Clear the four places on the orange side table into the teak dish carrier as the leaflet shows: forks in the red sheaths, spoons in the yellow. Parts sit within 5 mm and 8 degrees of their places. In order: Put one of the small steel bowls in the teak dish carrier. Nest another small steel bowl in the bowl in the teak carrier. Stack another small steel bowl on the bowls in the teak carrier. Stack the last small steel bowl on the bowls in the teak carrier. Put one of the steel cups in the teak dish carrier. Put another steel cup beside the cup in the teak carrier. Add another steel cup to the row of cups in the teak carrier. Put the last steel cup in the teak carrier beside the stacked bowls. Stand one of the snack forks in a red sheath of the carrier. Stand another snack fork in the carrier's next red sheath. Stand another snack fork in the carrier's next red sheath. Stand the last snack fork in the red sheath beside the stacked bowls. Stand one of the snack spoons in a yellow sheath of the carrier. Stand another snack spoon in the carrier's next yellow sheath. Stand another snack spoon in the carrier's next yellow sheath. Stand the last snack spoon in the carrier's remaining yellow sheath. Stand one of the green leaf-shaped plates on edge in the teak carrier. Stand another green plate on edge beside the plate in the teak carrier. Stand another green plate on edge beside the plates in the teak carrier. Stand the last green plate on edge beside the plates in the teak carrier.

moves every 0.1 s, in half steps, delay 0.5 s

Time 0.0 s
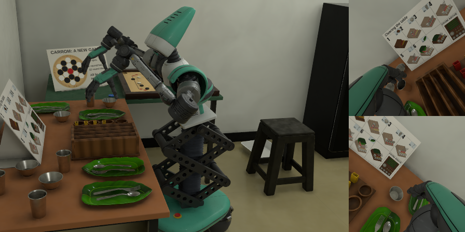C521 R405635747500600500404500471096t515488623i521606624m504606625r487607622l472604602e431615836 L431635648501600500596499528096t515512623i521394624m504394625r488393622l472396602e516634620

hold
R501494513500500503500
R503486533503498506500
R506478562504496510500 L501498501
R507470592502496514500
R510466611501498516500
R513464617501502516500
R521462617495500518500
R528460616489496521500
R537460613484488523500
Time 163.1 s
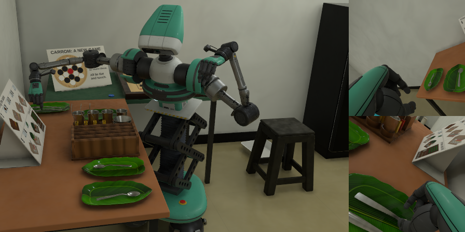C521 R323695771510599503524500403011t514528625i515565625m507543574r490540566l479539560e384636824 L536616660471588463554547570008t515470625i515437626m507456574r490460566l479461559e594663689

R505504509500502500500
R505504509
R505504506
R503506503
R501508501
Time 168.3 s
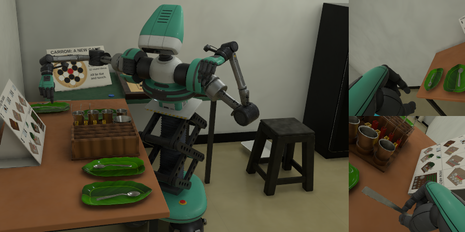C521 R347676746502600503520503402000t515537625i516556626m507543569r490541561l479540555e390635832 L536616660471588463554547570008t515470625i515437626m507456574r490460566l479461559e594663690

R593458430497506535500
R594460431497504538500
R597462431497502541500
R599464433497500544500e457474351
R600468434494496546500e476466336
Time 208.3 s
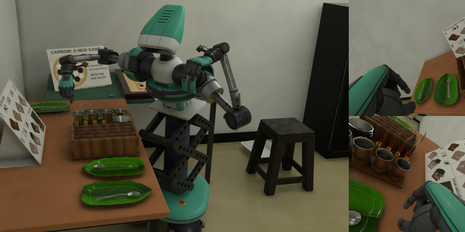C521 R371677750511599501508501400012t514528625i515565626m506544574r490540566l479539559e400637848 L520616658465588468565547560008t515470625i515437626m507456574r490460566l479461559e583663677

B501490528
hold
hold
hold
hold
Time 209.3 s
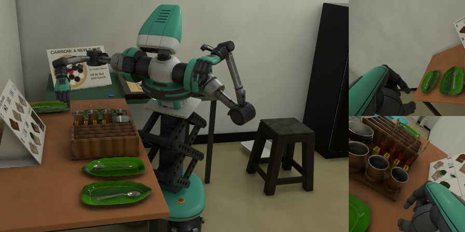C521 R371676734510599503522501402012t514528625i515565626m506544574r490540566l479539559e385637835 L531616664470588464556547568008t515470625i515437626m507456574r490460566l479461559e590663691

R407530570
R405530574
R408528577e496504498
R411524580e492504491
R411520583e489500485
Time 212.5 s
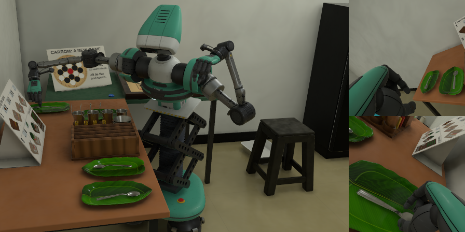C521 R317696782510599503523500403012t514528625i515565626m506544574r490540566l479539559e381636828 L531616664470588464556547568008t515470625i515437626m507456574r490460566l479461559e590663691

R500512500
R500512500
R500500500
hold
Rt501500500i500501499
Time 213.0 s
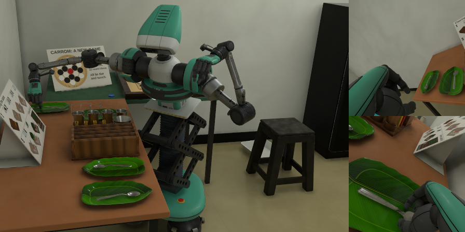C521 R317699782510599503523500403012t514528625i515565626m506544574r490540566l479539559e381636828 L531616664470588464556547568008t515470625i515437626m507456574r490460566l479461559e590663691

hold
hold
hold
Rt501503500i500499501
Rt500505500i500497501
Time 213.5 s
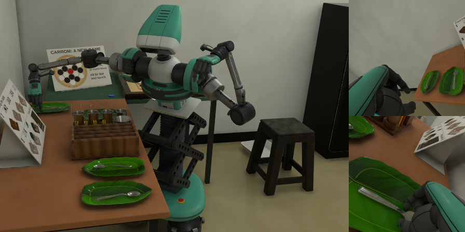C521 R317699782510599503523500403012t515528624i515565626m506544574r490540566l479539559e381636828 L531616664470588464556547568008t515470625i515437626m507456574r490460566l479461559e590663691

Rt500505500
Rt500505500i500494500
Rt500505500i501493500
R500500500t500505500i501493500
Rt500505500i501493500
Rt500505500i501492499
Rt500502499i501495498
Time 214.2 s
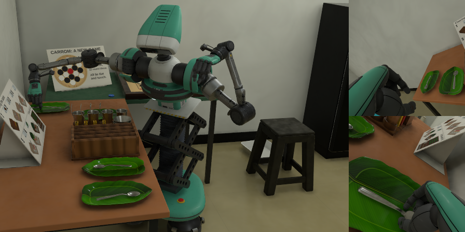C521 R317699782510599503523500403007t515532624i515564626m506544574r490540566l479539559e381636828 L531616664470588464556547568008t515470625i515437626m507456574r490460566l479461559e590663691

Rt500505498i501493497m500499498r500500498l500500499
Rm500500497r500500497l500500497
Ri500496498m500500497
Ri500497499m500500497r500500497
Rm500500497r500501498l501501498
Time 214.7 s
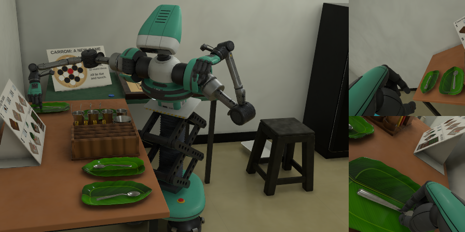C521 R317699781510599503523500403000t515537625i516557627m506544574r490540566l479539559e381636828 L531616664470588464556547568008t515470625i515437626m507456574r490460566l479461559e590663691

Rr500501498
hold
Rm500500499
hold
R500498503
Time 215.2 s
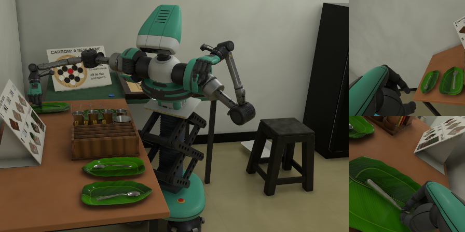C521 R317699782510599503523500403000t515540624i517552624m506544571r490540563l478539556e381636828 L531616664470588464556547568008t515470625i515437626m507456574r490460566l479461559e590663691

hold
hold
hold
Rt500501500i500499500
Rt499500500i500499500
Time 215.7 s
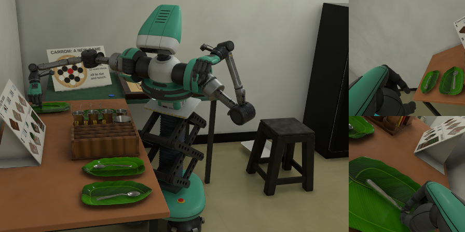C521 R317699782510599503523500403000t515540624i517552625m506544568r490541561l479540555e381636828 L531616664470588464556547568008t515470625i515437626m507456574r490460566l479461559e590663691

Rt500499500i500501500
Rt500498500i500502500
Rt501498500i500503500
Rt500497500i499503500
Rt500492500i498510500m500500502r500500502l500500502
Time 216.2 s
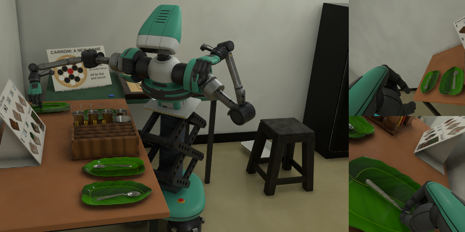C521 R317699782510599503523500403000t515539624i517552625m506544568r490541561l479540555e381636828 L531616664470588464556547568008t515470625i515437626m507456574r490460566l479461559e590663691

Rt500492500i499510500m500499503l500499503
Rm500499504r500500502l500498503
Rm500499503r500500502l500499503
Rm500500502r500500502
Rm500501502r500500502
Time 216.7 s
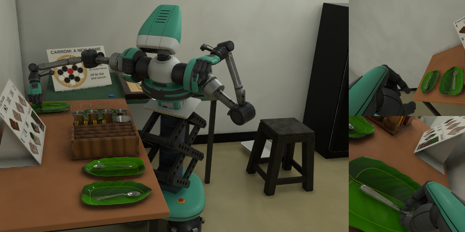C521 R317699782510599503523500403000t515536624i516555625m506544568r490541561l479540555e381636828 L531616664470588464556547568008t515470625i515437626m507456574r490460566l479461559e590663691

hold
Ri499501500
R500494500
R501482499
R501476499
R501476501
R500480500
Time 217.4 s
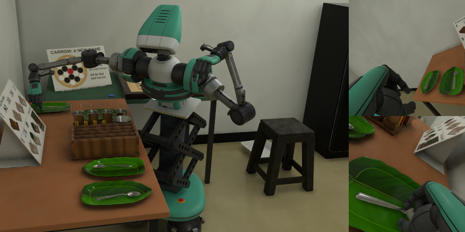C521 R317699782510599503523500403011t515529624i516565625m507544574r490541565l478539559e381636828 L531616664470588464556547568008t515470625i515437626m507456574r490460566l479461559e590663691

hold
hold
hold
R501498501
R501496501
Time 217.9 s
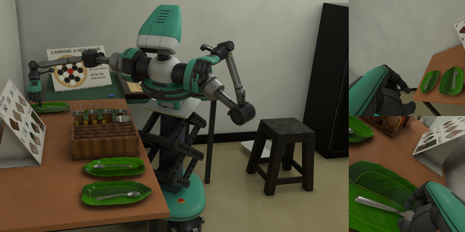C521 R317695782510599502523500403011t515529624i515565625m507544574r490541565l478539559e381636829 L531616664470588464556547568008t515470625i515437626m507456574r490460566l479461559e590663691

hold
hold
hold
R500500500500498500500
R499502499500494500500
R499502499500492500500
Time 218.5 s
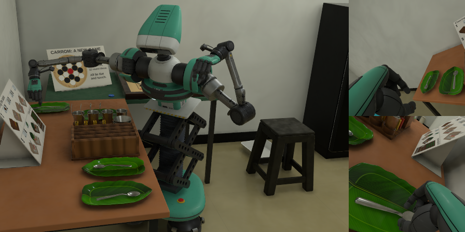C521 R317693782510599503523500403011t515529624i515565625m507544574r490541565l478539559e382636829 L531616664470588464556547568008t515470625i515437626m507456574r490460566l479461559e590663691

R500504497500492500500
R500504497500492500500
R499504499500492500500
R499504499500492500500
R499504499500492500500
R499504499501492499500
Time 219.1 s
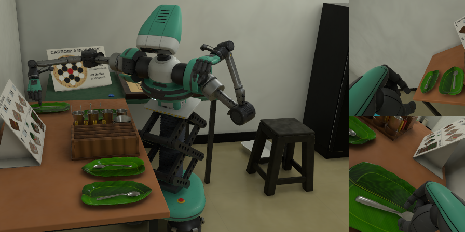C521 R317694781510599503527500404011t515529624i515565625m507544574r490541565l478539559e381636827 L531616664470588464556547568008t515470625i515437626m507456574r490460566l479461559e590663691

R499502499500492500500
R499502496500494500500
R500504497500494500500
R500506497500494500500
R500508500
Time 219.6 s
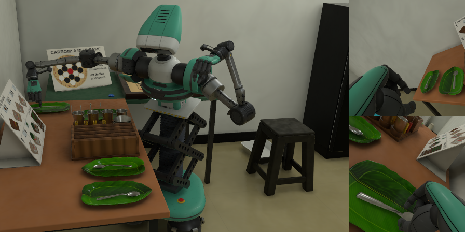C521 R317695781510599504535500406011t515529624i515565625m507544574r490541565l478539559e378635823 L531616664470588464556547568008t515470625i515437626m507456574r490460566l479461559e590663691

R499510501
R499510501
R500510500
R501512499
R500512500
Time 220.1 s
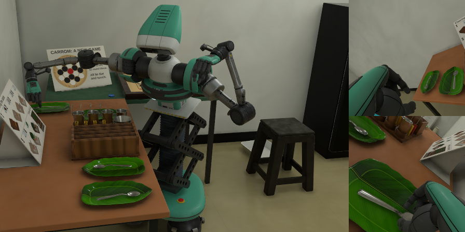C521 R317697780510599504540500408011t515529624i515565625m507544574r490541565l478539559e377636820 L531616664470588464556547568008t515470625i515437626m507456574r490460566l479461559e590663691

R500510500
R500500500
Rt500499501
hold
hold
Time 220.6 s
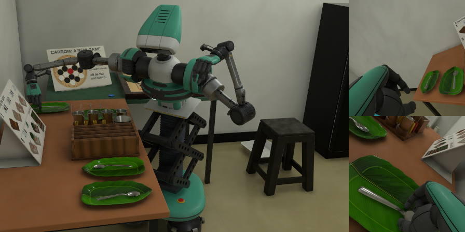C521 R316699780510599504540500408011t515529624i515565625m507544574r490541565l478539559e377636819 L531616664470588464556547568008t515470625i515437626m507456574r490460566l479461559e590663691

hold
hold
Rt500505500i500497501
hold
Rt500506500i500496500
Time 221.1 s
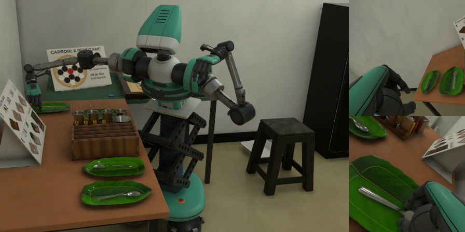C521 R316699780510599505540500408011t515529624i515565625m507544574r490541565l478539559e377636819 L531616664470588464556547568008t515470625i515437626m507456574r490460566l479461559e590663691

Rt500506500i501493500
Rt500506500
Rt500507499i501494500
Rt500508499i501493500
Rt500508499i501493499
Rt500505498i500495498
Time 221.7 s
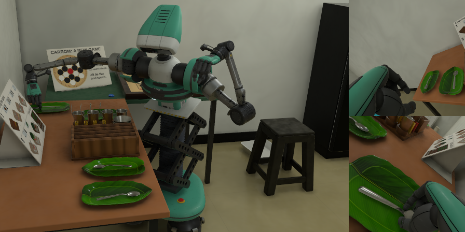C521 R316699781510599505540500408006t515532625i515562626m507544574r490541565l478539559e377636819 L531616664470588464556547568008t515470625i515437626m507456574r490460566l479461559e590663691

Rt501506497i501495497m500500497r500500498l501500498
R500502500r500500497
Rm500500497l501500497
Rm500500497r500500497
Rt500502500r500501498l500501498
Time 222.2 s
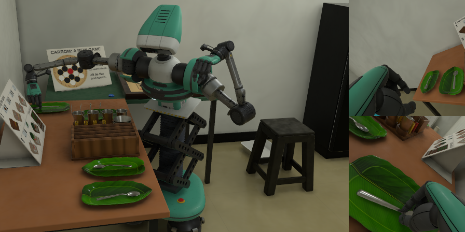C521 R316699781510599505540500408000t515536626i516556627m506544574r490541565l478539559e377636819 L531616664470588464556547568008t515470625i515437626m507456574r490460566l479461559e590663691

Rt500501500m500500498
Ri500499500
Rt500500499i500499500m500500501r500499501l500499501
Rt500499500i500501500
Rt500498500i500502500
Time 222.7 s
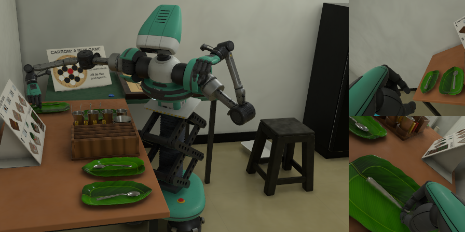C521 R316699781510599505540500408000t516541623i517552624m507544570r490540562l479539556e377636819 L531616664470588464556547568008t515470625i515437626m507456574r490460566l479461559e590663691

Rt500497500i500503500
Rt500497500i499503500
Rt500492500i499508500m500500502r500500501l501500501
Rt500492501i499509501r500500502l501500502
Rt500493501i499508501m500500502l500500502
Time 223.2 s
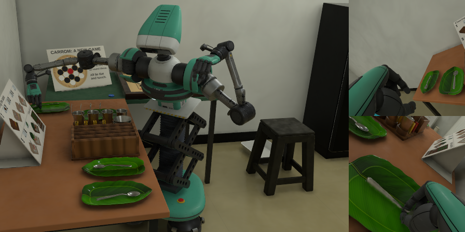C521 R316699781510599505540500408000t515540623i517553624m507544570r490540562l479539556e377636819 L531616664470588464556547568008t515470625i515437626m507456574r490460566l479461559e590663691

Rt500496501m500500502r500500502
Rr500500502l500500501
Rt500498500
R500494500t500498500m500499501
R500484500t500497500i500501500l500500501
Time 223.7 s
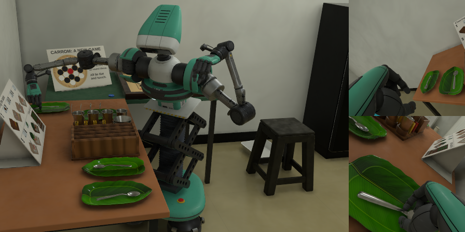C521 R316699781510599504540500408007t515532624i516562625m507544572r490540564l479539558e377636819 L531616664470588464556547568008t515470625i515437626m507456574r490460566l479461559e590663691

R501476501t500499500
R501474501
R500478500t500501500
hold
hold
hold
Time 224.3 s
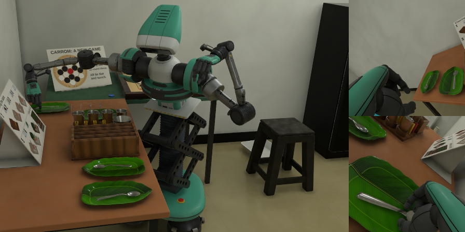C521 R316697780510599505540500408012t515528624i515565625m507543574r490540566l479539559e377636820 L531616664470588464556547568008t515470625i515437626m507456574r490460566l479461559e590663691

R501498501501500501500
hold
hold
hold
R501500499
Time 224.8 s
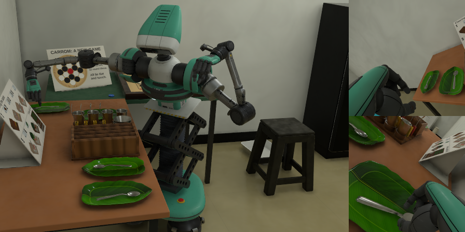C521 R316694780510599504540500408011t515528624i516565625m507543574r490540566l478539560e377635821 L531616664470588464556547568008t515470625i515437626m507456574r490460566l479461559e590663691

R501502499500496500500
R499504499500494500500
R497506497500492500500
R497506497500492500500
R497504497500492500500
R497504497499492499500
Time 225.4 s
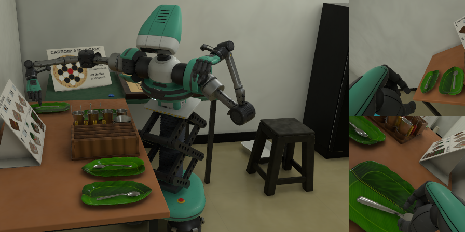C521 R317694780509599505540501408011t515528624i516565625m507543574r490540566l478539560e378635821 L531616664470588464556547568008t515470625i515437626m507456574r490460566l479461559e590663691

R497506497499492499500
R497506497500494500500
R499508499500496500500
R500510500
R500510500
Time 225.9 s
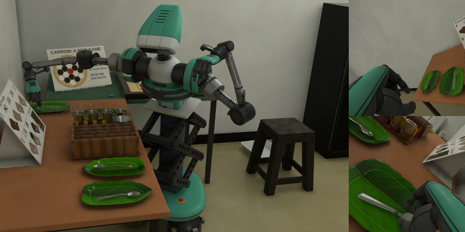C521 R316695780509599506547501412011t515528624i516565625m507543574r490540566l478539560e376635817 L531616664470588464556547568008t515470625i515437626m507456574r490460566l479461559e590663691

R500510500
R500510500
R500510500
R500510500
R500500500
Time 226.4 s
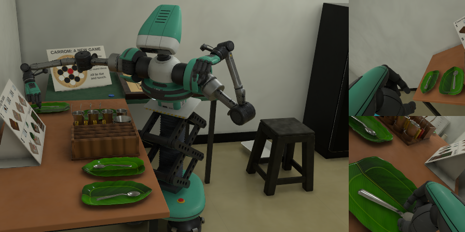C521 R316697779509599505550500413011t515528624i516565625m507543574r490540566l478539560e375636813 L531616664470588464556547568008t515470625i515437626m507456574r490460566l479461559e590663691

hold
hold
hold
hold
Rt500500501
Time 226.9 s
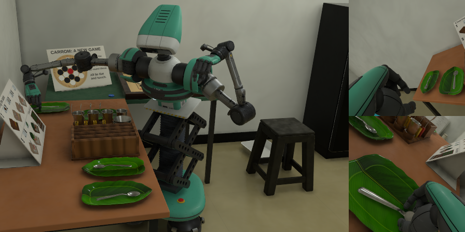C521 R316699779509599506550500413011t515528624i516565625m507543574r490540566l478539560e374637812 L531616664470588464556547568008t515470625i515437626m507456574r490460566l479461559e590663691

Ri500499500
Rt500504500i500496500
Rt500505500
Rt500506500i500496500
Rt500505500i500496500
Rt500506499i500496500
Rt500507499i500496500
R500500500i501495500
